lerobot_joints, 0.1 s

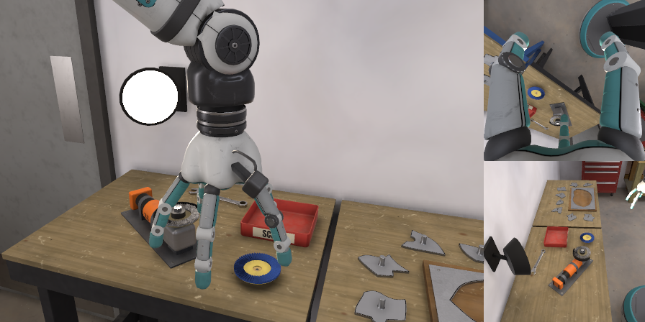R joints 35 10 118 0 52 -125, 423 -255 1192, 0 0 -100, 0 100 0, 158, tips 0 -90 147, 85 -28 147, 53 73 147, -53 73 147, -85 -28 147. Torso joints 852. Base. Camera 44 -509 1480, 80 48 -37, 51 -86 0
{"j1.pos": 34.8, "j2.pos": 10.2, "j3.pos": 117.6, "j4.pos": -0.1, "j5.pos": 52.3, "j6.pos": -124.8, "grip.pos": 100, "thumb_x.pos": 0.0, "thumb_y.pos": -89.8, "thumb_z.pos": 146.7, "index_x.pos": 85.5, "index_y.pos": -27.9, "index_z.pos": 146.7, "middle_x.pos": 52.8, "middle_y.pos": 72.7, "middle_z.pos": 146.7, "ring_x.pos": -52.8, "ring_y.pos": 72.7, "ring_z.pos": 146.7, "little_x.pos": -85.5, "little_y.pos": -27.9, "little_z.pos": 146.7, "t1.pos": 852.0, "forward.pos": 0.0, "left.pos": 0.0, "turn_left.pos": 0.0}

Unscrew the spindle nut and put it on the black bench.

{"j1.pos": 34.7, "j2.pos": 10.2, "j3.pos": 117.5, "j4.pos": -0.1, "j5.pos": 52.3, "j6.pos": -124.6, "grip.pos": 100, "thumb_x.pos": 0.0, "thumb_y.pos": -89.8, "thumb_z.pos": 146.7, "index_x.pos": 85.5, "index_y.pos": -27.9, "index_z.pos": 146.7, "middle_x.pos": 52.8, "middle_y.pos": 72.7, "middle_z.pos": 146.7, "ring_x.pos": -52.8, "ring_y.pos": 72.7, "ring_z.pos": 146.7, "little_x.pos": -85.5, "little_y.pos": -27.9, "little_z.pos": 146.7, "t1.pos": 852.0, "forward.pos": 20.5, "left.pos": 13.5, "turn_left.pos": 0.0}
